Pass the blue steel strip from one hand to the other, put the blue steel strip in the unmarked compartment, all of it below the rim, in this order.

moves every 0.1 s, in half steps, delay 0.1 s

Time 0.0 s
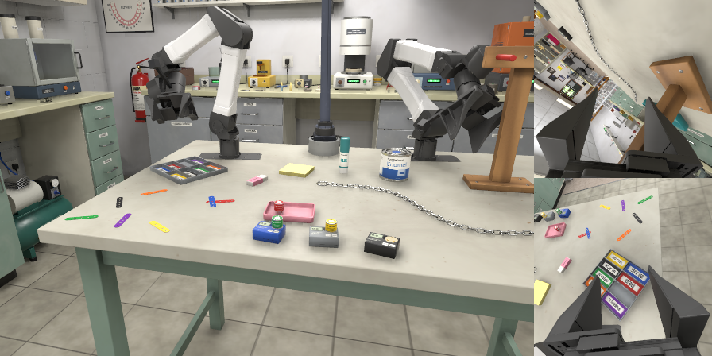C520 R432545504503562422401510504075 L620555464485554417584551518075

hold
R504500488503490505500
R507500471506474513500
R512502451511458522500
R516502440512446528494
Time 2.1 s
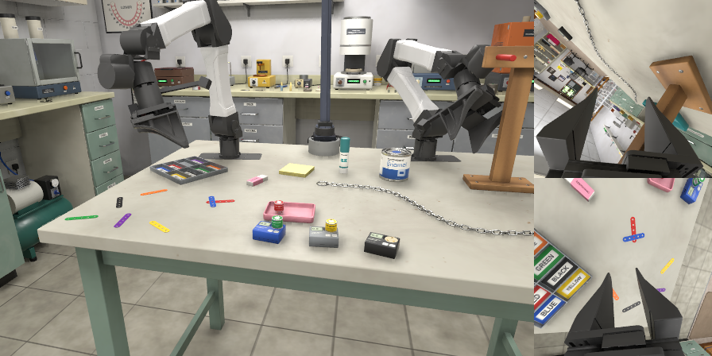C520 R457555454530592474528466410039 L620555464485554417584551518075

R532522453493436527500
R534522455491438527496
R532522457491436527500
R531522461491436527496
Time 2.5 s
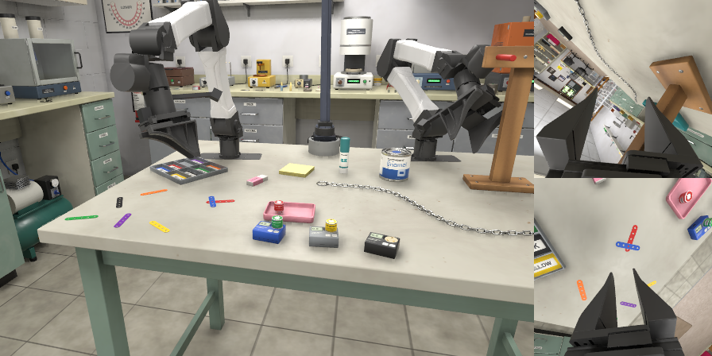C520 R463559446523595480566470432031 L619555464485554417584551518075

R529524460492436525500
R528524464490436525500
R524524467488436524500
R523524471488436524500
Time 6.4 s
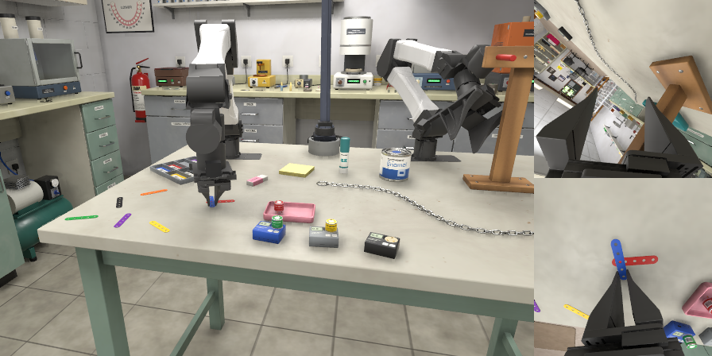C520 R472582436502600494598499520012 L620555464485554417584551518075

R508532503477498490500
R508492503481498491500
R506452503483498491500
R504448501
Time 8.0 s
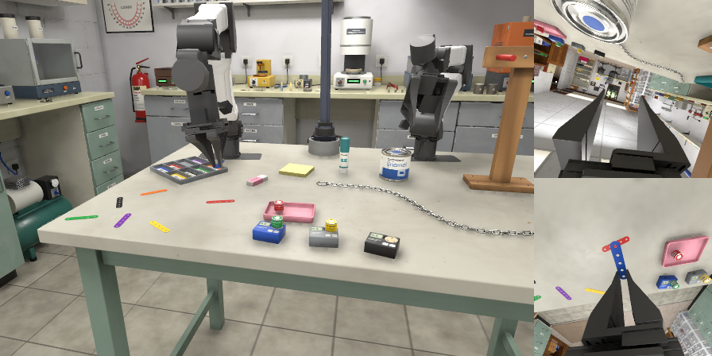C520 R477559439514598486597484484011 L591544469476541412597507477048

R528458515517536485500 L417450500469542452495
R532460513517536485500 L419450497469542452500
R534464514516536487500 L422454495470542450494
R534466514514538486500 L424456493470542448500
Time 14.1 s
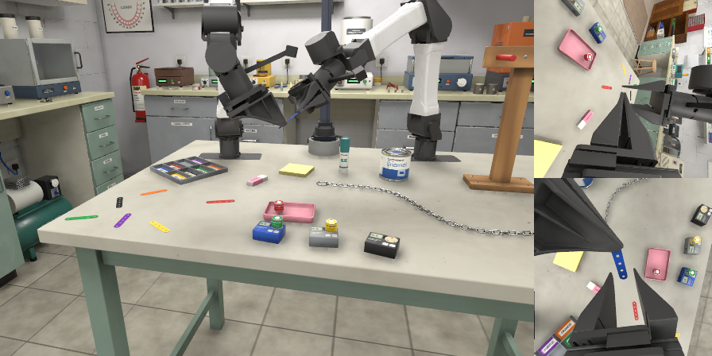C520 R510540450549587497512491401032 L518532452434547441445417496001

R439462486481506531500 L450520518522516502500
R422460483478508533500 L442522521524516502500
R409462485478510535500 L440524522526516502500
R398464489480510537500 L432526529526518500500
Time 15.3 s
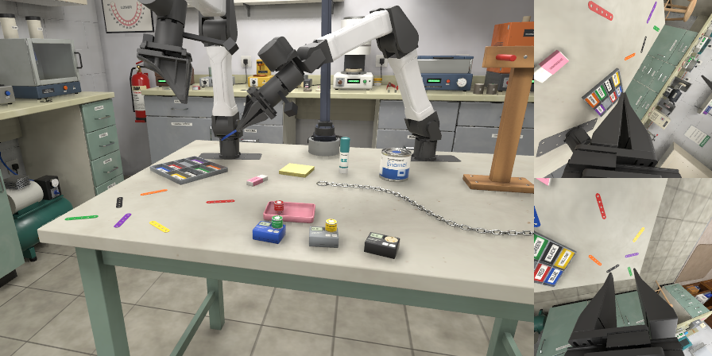C520 R452526446482593467510468406032 L480546473420559495443421476001

R377494530497510530500 L427530559524518500500
R380498537499508530500 L431532560524518500500
R382502541501508529500 L433534560524518500500
R383502547503508529500 L433536560526520500500
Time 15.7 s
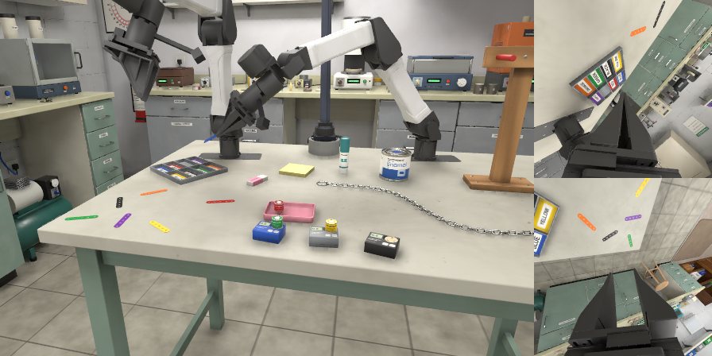C520 R432526451465588467510469406032 L468550482419558511442424472001

R382502551503508529500 L435538560526520500500
R389504559504506525500 L440538559526520500500
R394504564503504521500 L443540560527520498500
R399506568502502514500 L453538553525518498500
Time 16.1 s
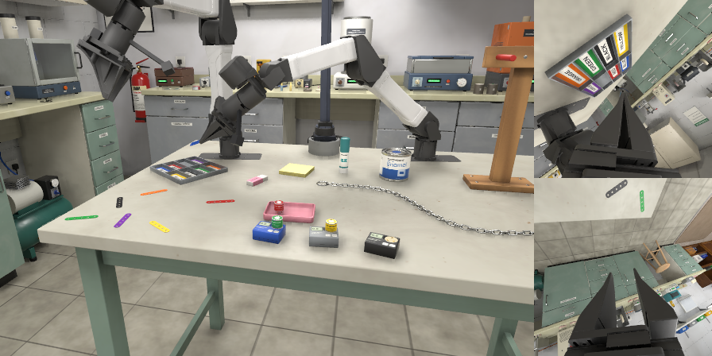C520 R408527462448580471511473404032 L454557493421552532439429466001

R403508573 L465534541520514499500
R408508580 L477534529514510498500
R411510587 L484534522
R424512581 L491532517
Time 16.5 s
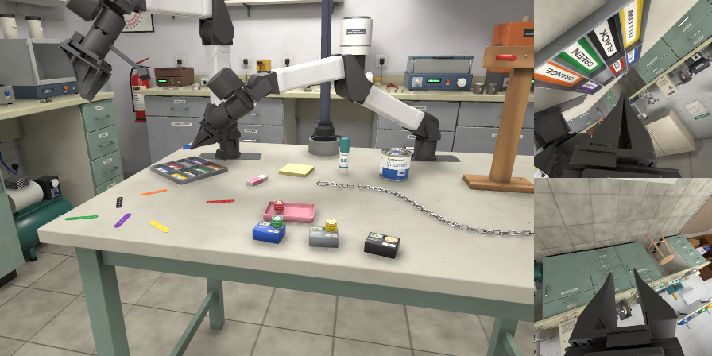C520 R390528476445579471512473404032 L448562499423548542437431464001

R440510567 L495526515
R462504546 L496516510
R480500525 L497510506
hold
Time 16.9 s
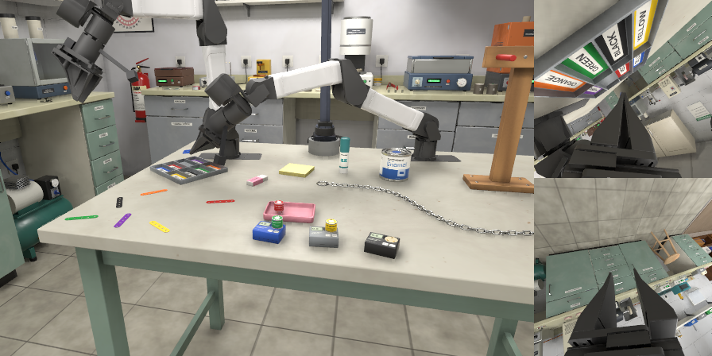C520 R383530486446579472511474404032 L448564500424549543436432464001

hold
hold
L491520517500504500500
L485534528498506502500
L483542530498508502500
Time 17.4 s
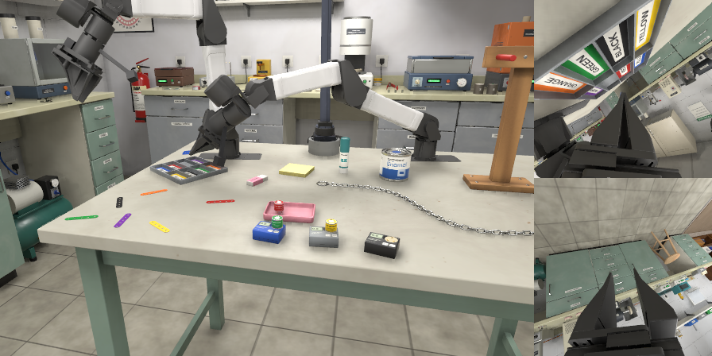C520 R382530487446579472511474404032 L447567502425549544436432465001

L484536524498508502500
L488528514
L492524509
L495516505500502502500
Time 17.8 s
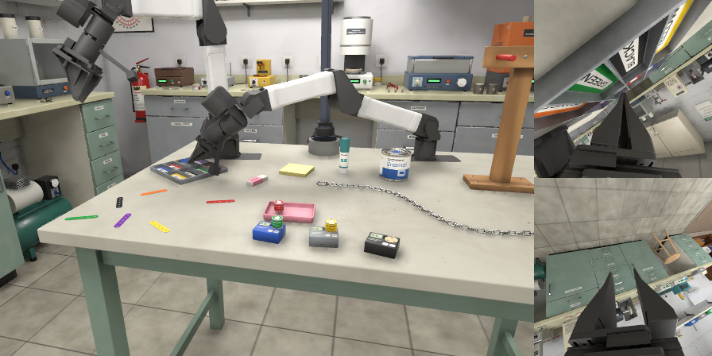C520 R382530487446579472511474404032 L445573505426549546435431468001

L495510505
L499510506
L501512506
hold
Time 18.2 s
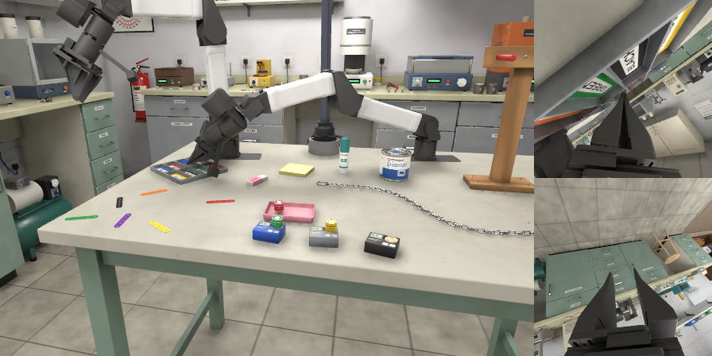C520 R382530487446579472511474404032 L444573505425548546436430468001

hold
L503510505500502498509
hold
hold
L503510509
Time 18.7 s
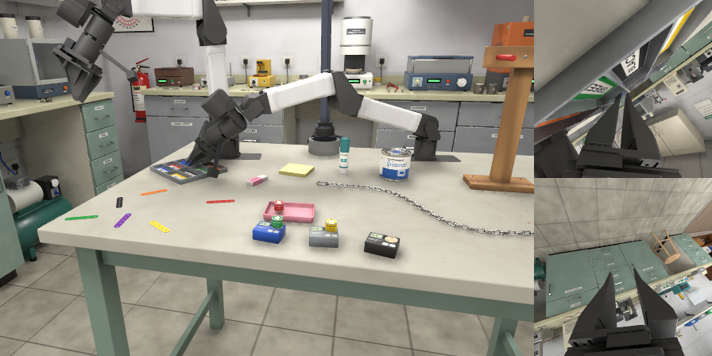C520 R382530487446579472511474404032 L444573505425548546436430468009

L503508505
L515496494
L524486490
L522482489
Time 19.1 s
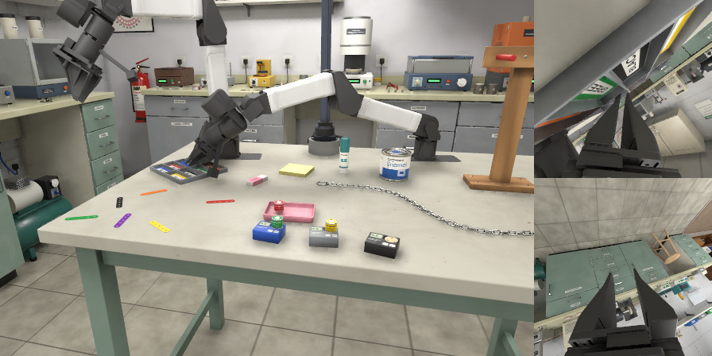C520 R382530487446579472511474404032 L445573504425548546436430468009

hold
hold
hold
L505464493
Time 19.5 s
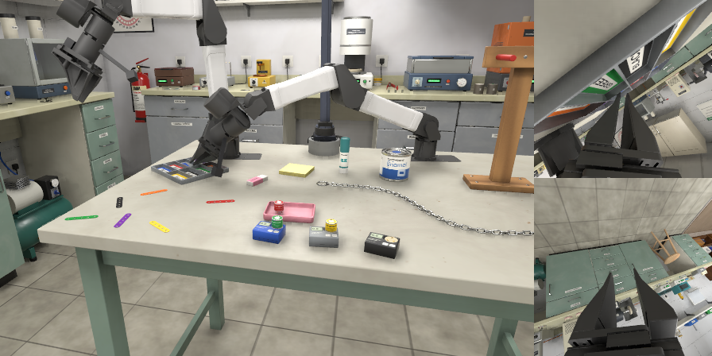C520 R382530487446579472511474404032 L447573504426549546434431469009

L512436492500500502511
L526410492
L538396492500500502516
L556394493500500498500
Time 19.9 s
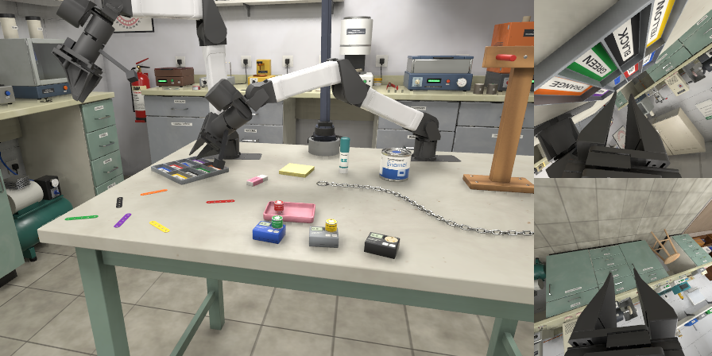C520 R382530487446579472511474404032 L451562502426549546434431468030

L570402491501500494508
L572426492502500490500
L566450493500500490500
L543474495
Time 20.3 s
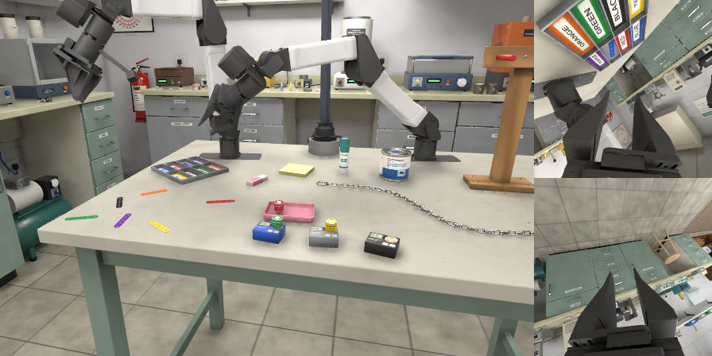C520 R382530487446579472511474404032 L462546501428552546432434468040

hold
L508494499
L504494499
hold
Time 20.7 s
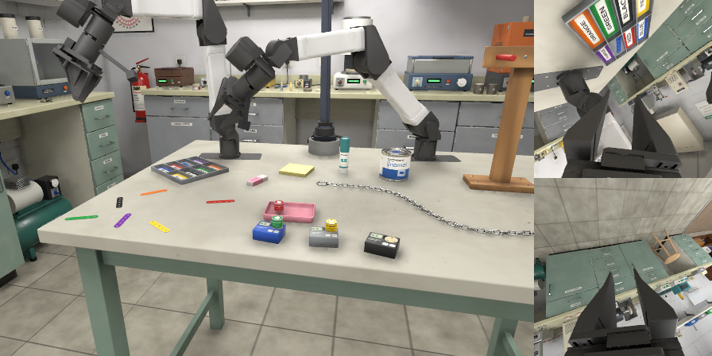C520 R382530487446579472511474404032 L466545501430554546430436468040

hold
hold
hold
hold
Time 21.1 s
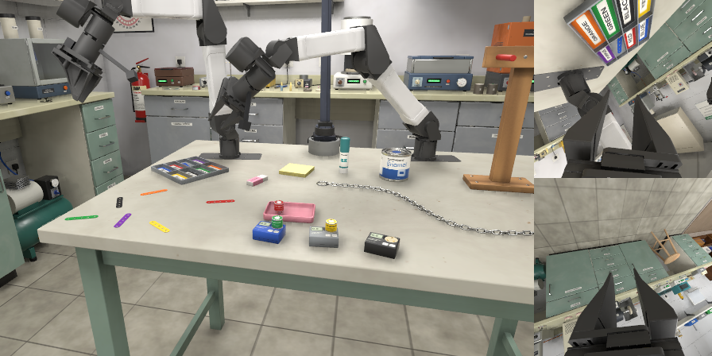C520 R382530487446579472511474404032 L466545501430554546430436468040

hold
hold
hold
hold
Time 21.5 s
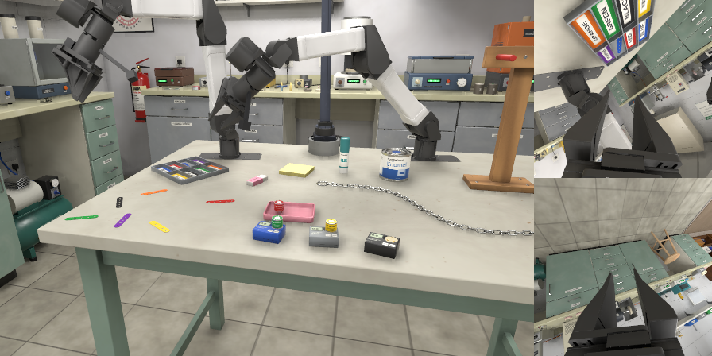C520 R382530487446579472511474404032 L466545501430554546430436468040

done
